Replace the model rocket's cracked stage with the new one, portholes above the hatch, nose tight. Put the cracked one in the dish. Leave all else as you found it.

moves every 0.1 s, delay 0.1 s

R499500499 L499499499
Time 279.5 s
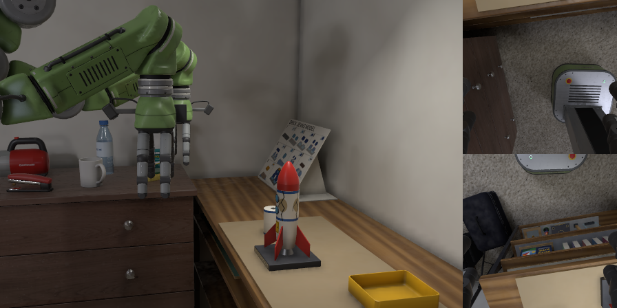C511 R470553448500600500492500600126t518426647i518574647m482574647r482426647e405519416 L468561553500600500508500400126t518574647i518426647m482426647r482574647e403521518

B503500501
R499499500 B510500502
L500500500 B521499504
B531499507
B540498509
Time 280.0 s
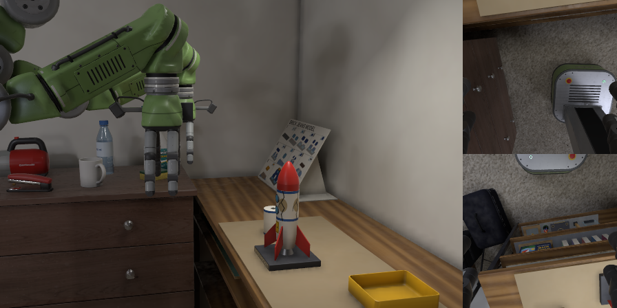C511 R474553449501600500491500600126t518426647i518574647m482574647r482426647e410518417 L471560554501600500508500400126t518574647i518426647m482426647r482574647e407521519

B546498510
B551498511
B553499512
B554499512
B552498511
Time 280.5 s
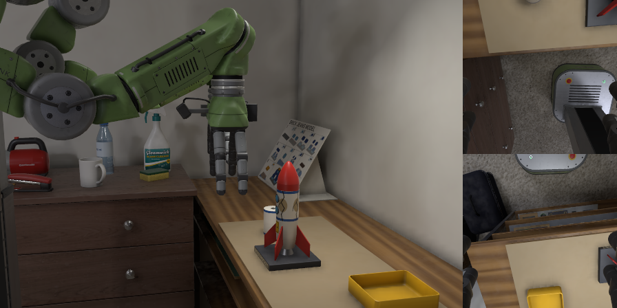C511 R504554455500600500487500599126t518426647i518574647m482574647r482426647e437518420 L496561560500600500513501401126t518574647i518426647m482426647r482574647e430521521

B548498511
B542499510
B535499508
B527499505
B517499503
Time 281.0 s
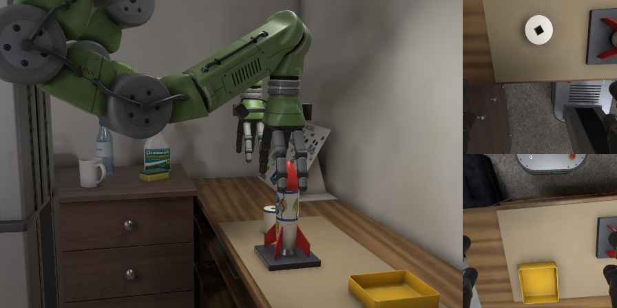C511 R527554461499600500484500599126t518426647i518574647m482574647r482426647e463518423 L516561566499600500516500401126t518574647i518426647m482426647r482574647e452521525

hold
hold
hold
hold
hold
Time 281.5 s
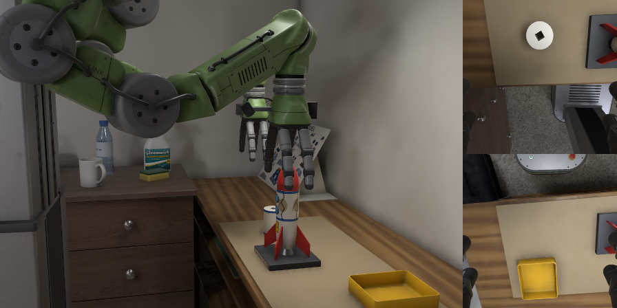C511 R528553461500600500483500599126t518426647i518574647m482574647r482426647e467518424 L517560566500600500517500401126t518574647i518426647m482426647r482574647e456521525

hold
hold
hold
hold
hold
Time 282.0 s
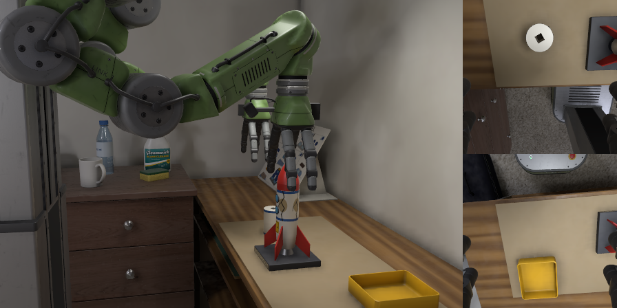C511 R530553462500600500483500599126t518426647i518574647m482574647r482426647e468518424 L519561566500600500517500401126t518574647i518426647m482426647r482574647e457521525

R499499507500505500500t500505500i500495500m500495500r500505500 L498499500500507500500
R502499516500511500500t500511500i500489500m500489500r500511500 L499500501500515500500
R504498528500519500500t500512500i500489500m500489500r500511500 L499500502500527500500
R504495540500526500500t500510499i500489499m500489499r500511499 L498500503500537500500
R504493547500530500500t500507500i500489500m500489500r500511500 L498499504500542500500e500503501
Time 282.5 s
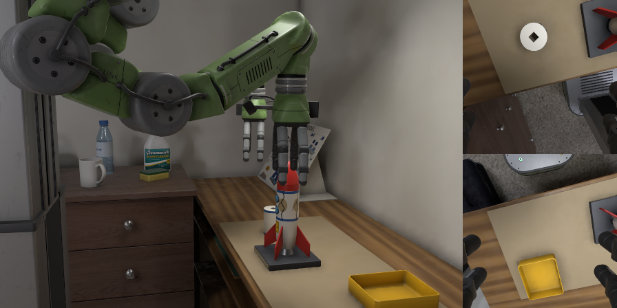C511 R531553471500600500505500600109t518437647i518563647m482563647r482437647e472518428 L518561567500600500486500401126t518574647i518426647m482426647r482574647e457522526

R504493549501533499500t500505500i500489500m500489500r500511500 L497499504500545500500e500499501
R504494550501533499500t500505500i500488500m500488500r500512500 L496499504500546500500e499499501
R504494550501533499500t500506500i500489500m500489500r500511500e512498518 L495499503500546500500e500501501
R504494549501533499500t500507500i500489500m500489500r500511500 L496499503500546500500e500500501
R505495549501533500500t500508500i500489500m500489500r500511500 L497499503500546500500
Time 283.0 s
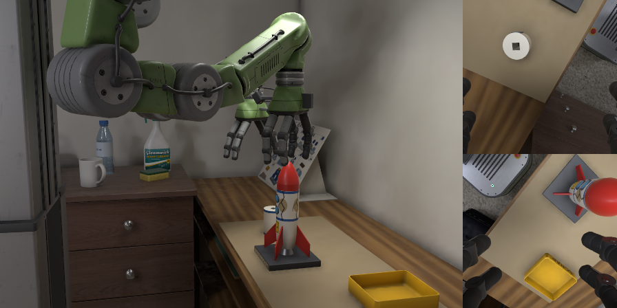C511 R533550498500600499562500578084t518447647i518546647m482546647r482454647e483514443 L516561569500600500416500446126t518574647i518426647m482426647r482574647e457522526

R506496548502532500500t500509500i500495500m500495500r500505500e519495536 L497500503500546500500e501499502
R505496544502529499500t500509500i500495500m500495500r500505500e514491531 L498499503500546500500e500496500
R502497532501522499500t500509500e509493523 L497499503500546500500e500496500
R501498520501514499500t500501500i500493499m500493499r500507499e506497515 L496499502500546500500e500497501
R500498508502507499500t500513498i500477495m500477495r500523495 L496499502500547500500
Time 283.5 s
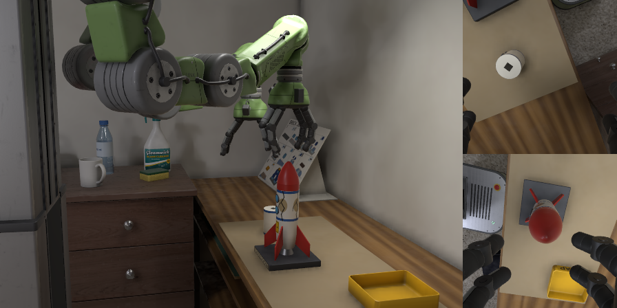C511 R536549521500600499592501538062t518460647i518538647m482538647r482462647e492510461 L515561572500600500405500530126t518574647i518426647m482426647r482574647e457522527

Rt500503500i500500499m500500499r500500499 L496499502500547500500
Ri500505501m500505501r500495501 L497499502500546499500e501501502
R500499499500500500500 L497499503500546500500
L497499503500546500500e501500502
L497500503500546500500e501500501
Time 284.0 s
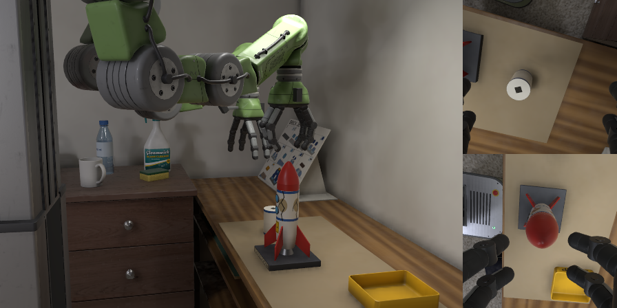C511 R536548522500600500594500535056t518463647i518536647m482536647r482464647e492509463 L514561573500600499463501593126t518574647i518426647m482426647r482574647e457522527

L497499503501544500500e500500501
L497499502500540499500e500500501
L498498501500531499500
L498499500500520500500e501500501
L498499500501510500500
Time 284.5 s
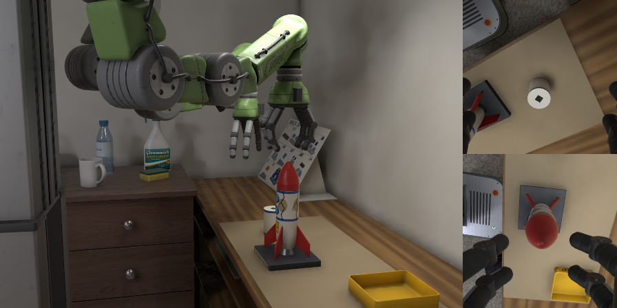C511 R536548522500600500594500535057t518463647i518536647m482536647r482464647e492509463 L513561575500600499533501594126t518574647i518426647m482426647r482574647e457522528

hold
L499500499500500500500
hold
hold
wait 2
R498499498 L499498497
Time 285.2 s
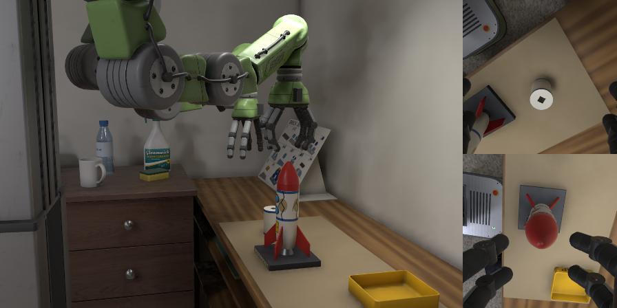C511 R536548522500600500594500535057t518463647i518536647m482536647r482464647e492509463 L513561576500600499538501593126t518574647i518426647m482426647r482574647e457522528

R498499497
hold
hold
hold
R500505499t500503500i500496500m500496500r500504500 L499499499
R500512499t500511498i500484497m500484497r500516497
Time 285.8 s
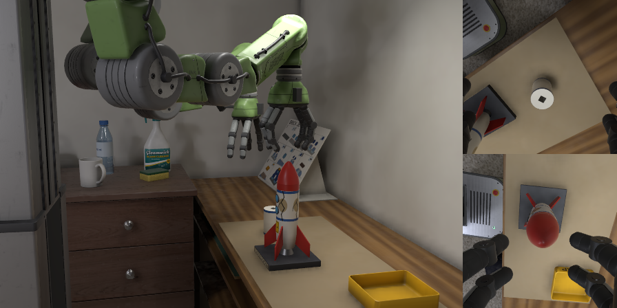C511 R536548522500600500594500535057t518463647i518536647m482536647r482464647e492509463 L513561575500600499538501593126t518574647i518426647m482426647r482574647e457522528

R500521499t500503499i500495499m500495499r500505499
R501528499t500499500i500501500m500502500r500498500
R501532499
R501532499t500498501i500505501m500505501r500495501
R501527498
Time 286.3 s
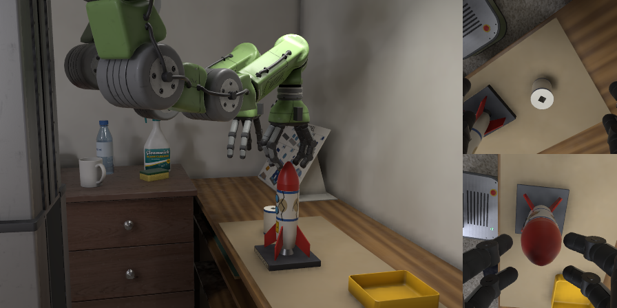C511 R536561522500600499594500535049t518466646i518532646m482532646r482468646e492517462 L513561575500600499538501593126t518574647i518426647m482426647r482574647e457522528

R500522498
R499515498
R499508499
R499503499
hold
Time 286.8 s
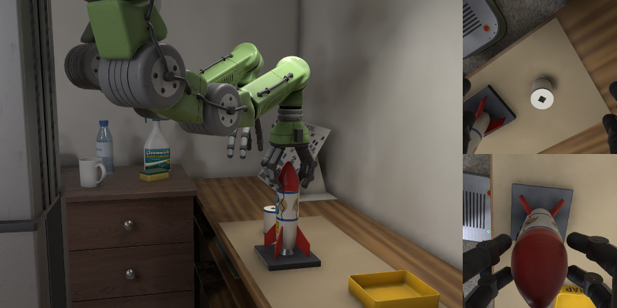C511 R537572522500600500594500535051t518466647i518534647m482534647r482466647e491523461 L513561575500600499538501593126t518574647i518426647m482426647r482574647e457522528

hold
Rt500503500i500497500m500497500r500503500
Rt500505500i500495500m500495500r500505500
Rt500505500
Rt500505500i500495500m500495500r500505500
Rt500505500i500495500m500495500r500505500
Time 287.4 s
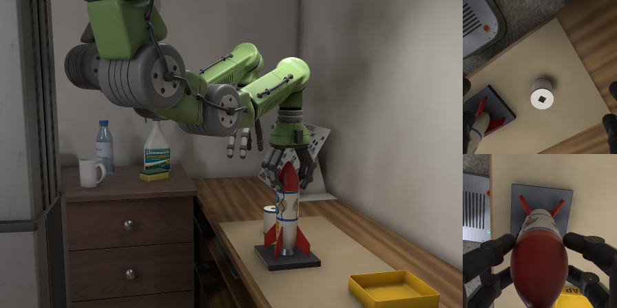C511 R537572522500600500594500535043t518471647i518530647m482530647r482470647e491523461 L513561575500600499538501593126t518574647i518426647m482426647r482574647e457522528

Rt500501500i500495500m500495500r500505500
Ri500499500m500499500r500505500
Rt500505499i500495499m500495499r500504499
Rt500512497i500486496m500486496r500513496
Rt500514496i500482495m500482495r500517495
Ri500483495m500483495r500516495
Rt500514496i500482495m500483495r500517495
Rt500515496i500480494m500481494r500519494
Rt500517495i500478493m500478493r500521493
Rt500517494i500477492m500477492r500522492
R499499499500499500500
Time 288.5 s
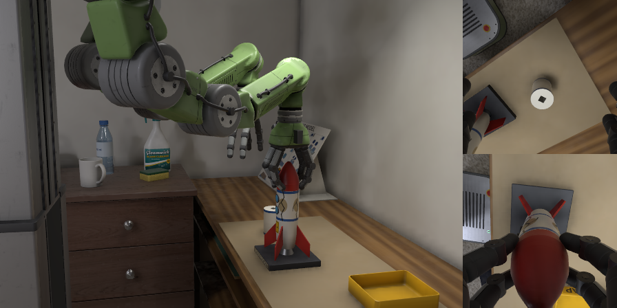C511 R537572522500600500594500535036t519474647i518526646m482526646r482475646e491523461 L513561575500600499538501593126t518574647i518426647m482426647r482574647e457522528

R499499499500492500500
R500499499500484500500t499514496i500480494m500481494r500518494
R500499499500473500500t499512497i500484495m500485495r500514496
R500499499500462500500t499513496i500481494m500482494r500517494
R500499499501452500500t499515495i500479493m500480493r500519493
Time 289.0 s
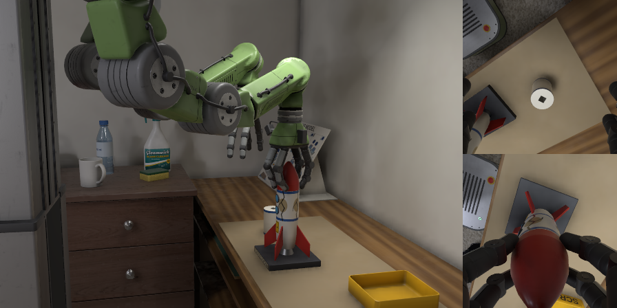C511 R537572522500600500578500562036t519473647i518526646m482526646r482475646e491522461 L513561575500600499538501593126t518574647i518426647m482426647r482574647e457522528

R500499499501446500500t499517494i500477492m500478492r500522492
R499499500500443500500
R499499500500442500500
R499499500500442500500
R499499500500442500500
